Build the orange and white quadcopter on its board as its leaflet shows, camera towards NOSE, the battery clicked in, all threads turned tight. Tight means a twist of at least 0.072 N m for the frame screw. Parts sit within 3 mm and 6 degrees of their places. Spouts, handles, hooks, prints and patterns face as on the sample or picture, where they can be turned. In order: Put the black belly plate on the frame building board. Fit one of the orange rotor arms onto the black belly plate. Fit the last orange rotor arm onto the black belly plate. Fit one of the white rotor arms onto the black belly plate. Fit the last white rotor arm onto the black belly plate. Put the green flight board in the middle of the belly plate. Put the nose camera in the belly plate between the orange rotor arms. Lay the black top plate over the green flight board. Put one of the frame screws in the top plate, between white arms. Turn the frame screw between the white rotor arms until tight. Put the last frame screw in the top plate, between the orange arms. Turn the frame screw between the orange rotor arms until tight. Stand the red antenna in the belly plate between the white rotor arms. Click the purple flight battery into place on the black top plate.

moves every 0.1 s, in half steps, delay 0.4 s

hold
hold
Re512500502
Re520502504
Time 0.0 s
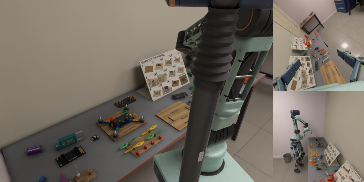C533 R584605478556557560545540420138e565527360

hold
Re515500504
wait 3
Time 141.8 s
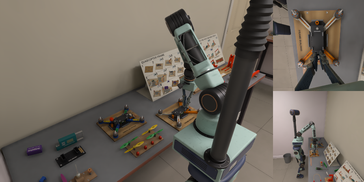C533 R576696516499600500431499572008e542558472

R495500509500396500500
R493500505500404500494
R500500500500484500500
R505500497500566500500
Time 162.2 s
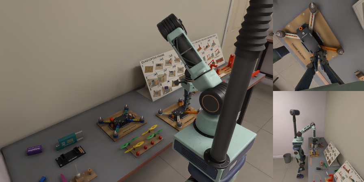C533 R577696515499600500464499593008e536562472

R499500502500486500500e500500500
R503500497500566500500
R505500494500602500500
R505500494500594500505
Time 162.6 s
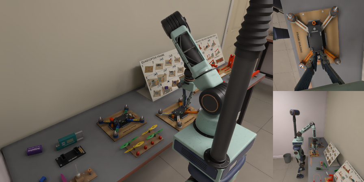C533 R576696516499600500416499555012e541558472

R501500498500518500500e490506499
R497500503500434500500
R495500506500396500500
R495500506500406500494
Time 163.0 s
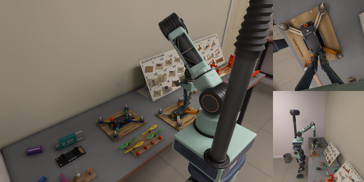C533 R577696515498600500462499592009e536562472

R499500502500484500500e500500500
R503500497500566500500
R505500494500602500500
R505500494500596500505
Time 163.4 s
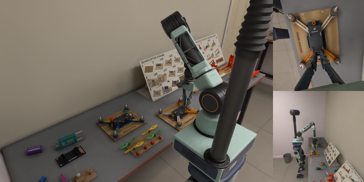C533 R576696516499600500417499555011e541558472

R501500498500518500500
R497500503500436500500e514490499
R495500506500396500500
R495500506501404498494
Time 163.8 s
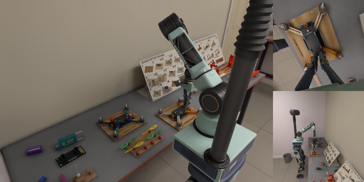C533 R577696515498600500462499592009e536562472

R500500503500482500500
R503500497500566500500
R504500495500602500500e463522497
R505500494500596500505
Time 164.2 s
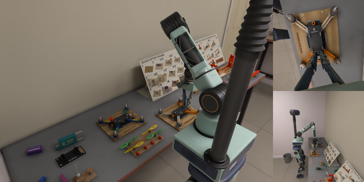C533 R576696516499600500417499555012e541559472

R501500498500516500500
R497500503500434500500
R495500506500396500500e527482502
R495500506500404500494
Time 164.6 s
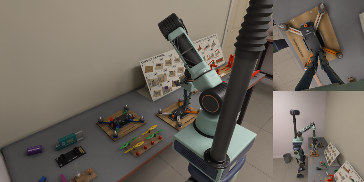C533 R577696515498600500462499593009e535562472

R499500502500482500500
R505500497500566500500
R505500494500604500500
R502500494500596500505e466522497
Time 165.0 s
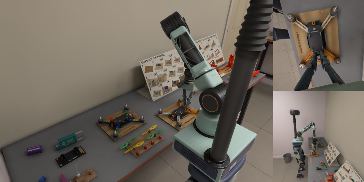C533 R576696516499600500417499555012e540559472

R500500500500518500500
R497500503500434500500
R498502506500396500500
R495500506501406498494e524484499
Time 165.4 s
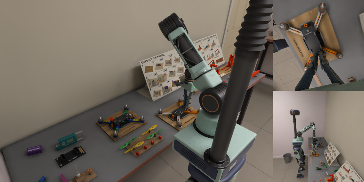C533 R577696515498600500462499593008e535562472

R497500503501484498500
R503500497500564500500
R505500494500604500500
R505500494500594500505
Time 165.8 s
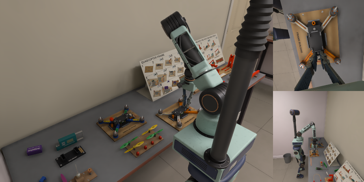C533 R576696516499600500417499555013e540559472

R501500498500518500500e492506501
R497500503500434500500
R495500506500396500500
R496500505500406500494e527484502
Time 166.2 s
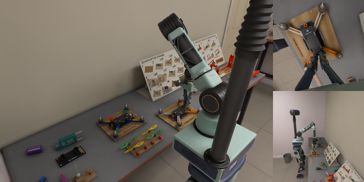C533 R577696515499600500462499593009e535562472

R499500502500484500500
R503500497500566500500
R505500494500602500500
R505500494500594500505
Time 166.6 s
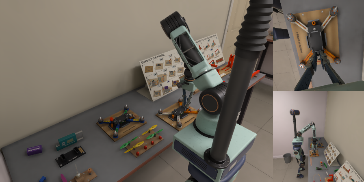C533 R576696516499600500416499555013e540559472

R500500500500516500500e490508499
R496500505500434500500
R495500506500396500500
R496500505500406500494
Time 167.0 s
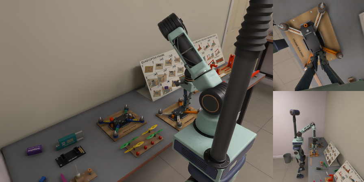C533 R577696515499600500462499593008e535562472

R499500502500482500500
R504500498500566500500e474518499
R505500494500604500500
R504500493500594500505
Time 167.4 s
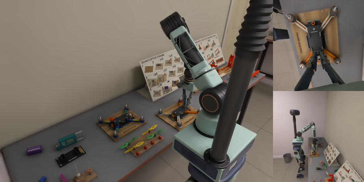C533 R576696516499600500417499555011e541559472

R501500498500516500500
R496500505500434500500e514490502
R496500507500396500500
R496500505501406498494
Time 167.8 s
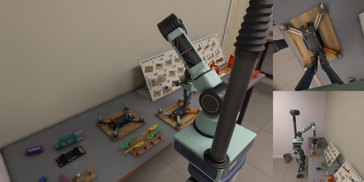C533 R577696515498600500462499593009e535562472

R499500502500482500500
R504500495500566500500
R505500494500602500500e463524497
R504500495500594500505
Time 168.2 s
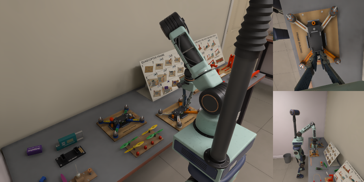C533 R576696516499600500417499555012e540559472

R500500500500518500500
R499500504500436500500
R496500507500396500500
R495500506500404500494e526484501
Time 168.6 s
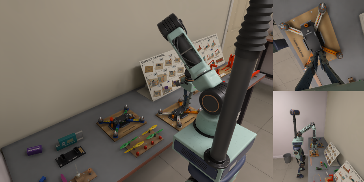C533 R577696515498600500462499592010e534563472

R497500500500482500500
R504500495500564500500
R505500494500594500500
R504500495498586499500
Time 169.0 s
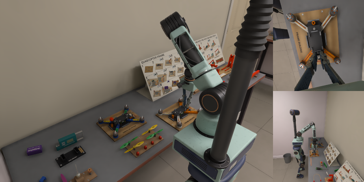C533 R576696516498600500417499555012e540559472

R503500497498550499500
R500500500500518500500
R500500500
hold
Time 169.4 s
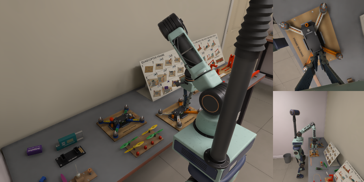C533 R577696515499600500458500591008e535562472

R500500500500492500505
R497500503500462500500e504496501
R496500505500428500500
R495500506500406500500
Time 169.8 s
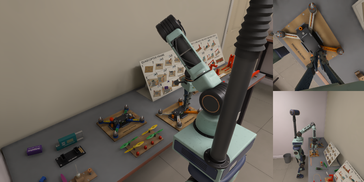C533 R577696515499600500466500594008e535563472

R495500506500410500494
R499500502500484500500e503498500
R504500495500566500500
R504500493500602500500
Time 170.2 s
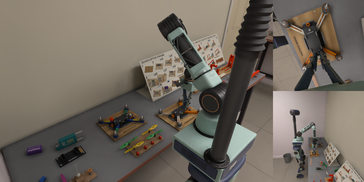C533 R576696516499600500427499568013e538560472

R504500495500594500505e469522497
R500500500500518500500
R496500505500434500500
R498500506500398500500e529480503
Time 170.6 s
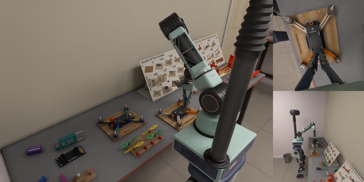C533 R576696516499600500447499585008e536562472

R496500505500404500494
R499500502500482500500
R504500498500566500500
R505500494500602500500e466522497
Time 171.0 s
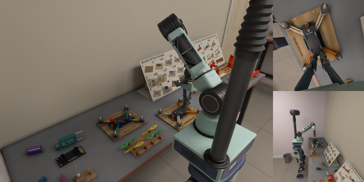C533 R576696516499600500427499568013e538561472

R502500494500594500505e464522496
R500500500500518500500
R499500504501436498500
R498500506501396498500
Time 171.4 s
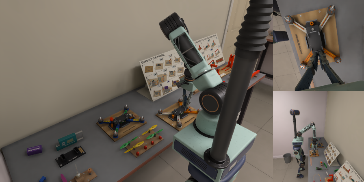C533 R576696516498600500447499585008e536562472

R493500505500404500494
R499500502500482500500e500502500
R505500497500566500500
R504500493500604500500
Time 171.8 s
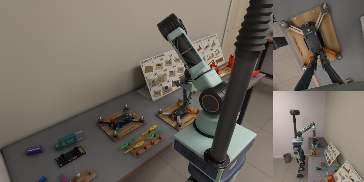C533 R576696516499600500427499568013e538560472

R502500494500596500505
R500500500500516500500
R498500506500434500500e516490503
R496500507500396500500
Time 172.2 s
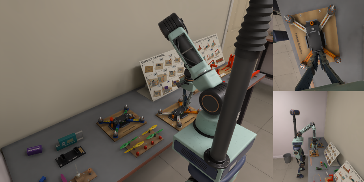C533 R576696516499600500448499585007e535562472

R493500505500404500494
R499500502500482500500
R505500497500566500500
R505500494500604500500e463526497
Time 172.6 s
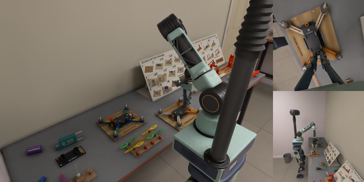C533 R576696516499600500427499568013e538561472

R504500493500596500505
R500500500500518500500
R498500506500434500500
R496500507500396500500
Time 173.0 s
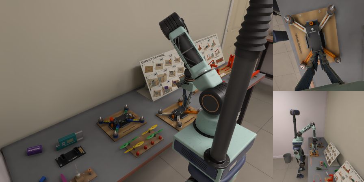C533 R576696516498600500447499585008e535562472

R495500503500406500494e523484501
R499500502500482500500
R503500497498566499500
R505500494500604500500
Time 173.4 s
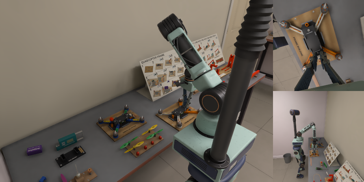C533 R576696516498600500427499568013e538560472

R505500494500596500505
R501500498500518500500e490508499
R496500505501434498500
R495500506500396500500
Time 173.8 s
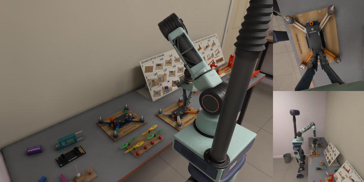C533 R576696516498600500447499585008e535562472

R495500506500406500494
R500500503500482500500
R503500497500566500500e474518499
R505500494500604500500
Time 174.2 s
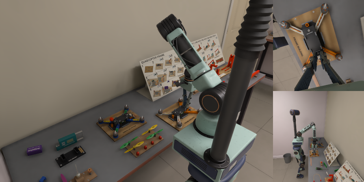C533 R576696516498600500427499568013e537561472

R502500494500594500505
R501500498500518500500
R497500503498434499500e514490502
R496500507498396499500
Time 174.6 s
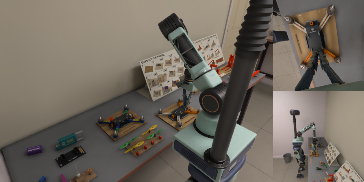C533 R576696516498600500447499585008e535563472

R495500506500404500494
R499500502502484501500e503498500
R503500497500566500500
R504500493500602500500
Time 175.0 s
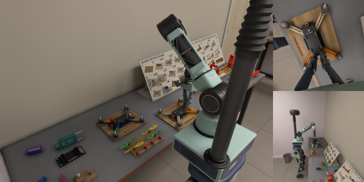C533 R576696516499600499426499568013e537561472

R505500494500594500505
R500500500500516500500
R496500505500434500500e513490500
R496500505500398500500
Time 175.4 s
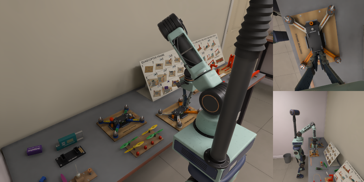C533 R576696516498600500448499585008e535562472

R496500505500406500494
R500500503501484498500
R503500497500566500500
R504500493500602500500e464526499
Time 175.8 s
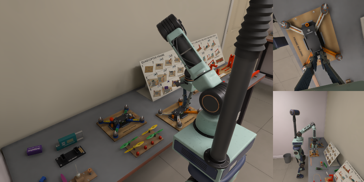C533 R576696516498600500426499568013e537561472

R504500495500596500505
R500500500500518500500
R497502503498436499500
R498500506500396500500e527480502
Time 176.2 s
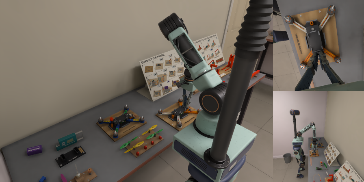C533 R576696516498600500447499585008e535563472

R495500506500406500494
R499500502500482500500
R503500497500564500500
R505500494500592500500
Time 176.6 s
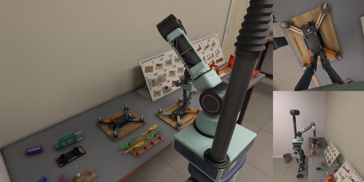C533 R576696516499600500427499568013e537561472

R504500495500586500500
R503500497500552500497
hold
R500500500500502500500
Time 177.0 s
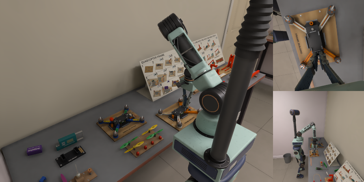C533 R576696516499600500444499583008e535562472

hold
R500500500500494500505e493504499
R497500503500462500500
R496500505500428500500
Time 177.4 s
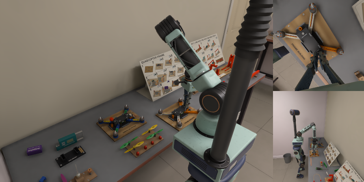C533 R577696515498600500465499594007e534564472

R495500506500406500500
R495500506500410500494
R499500502500484500500e500500500
R504500498500566500500
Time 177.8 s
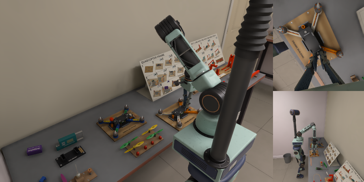C533 R576696516498600500440499580012e535562472

R505500494500604500500
R504500493500594500510
R498500499500516500504e491506498
R496500505500434500500
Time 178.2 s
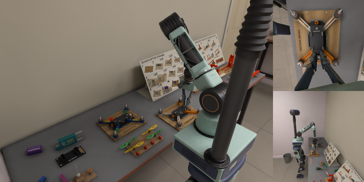C533 R576696516499600500431499573012e536562472

R495500506500398500500
R495500506500406500497
R499500502500482500494e500500500
R504500498500566500500
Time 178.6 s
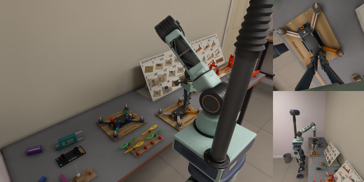C533 R576696516499600500442499582008e535563472

R504500495500594500500
R504500495500586500500
R501500498500550500500
hold
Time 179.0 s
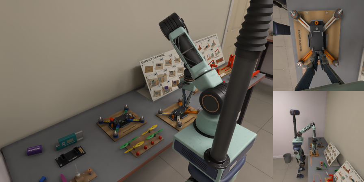C533 R576696516499600500431499572008e536562472

R500500500501502498500
hold
hold
R499500502500484500506
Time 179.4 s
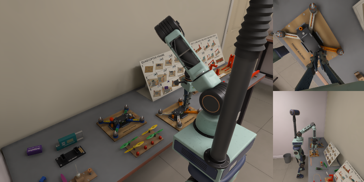C533 R576696515498600500465500594008e533564472

R497500503500464500500e506496502
R497500503500444500500
R496502502500432500500
R499500502500440500500
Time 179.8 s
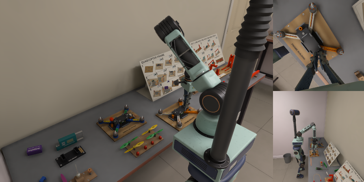C533 R576696515499600500461499592011e533564472

R499500502500456500486
R499502502500476500500
hold
hold
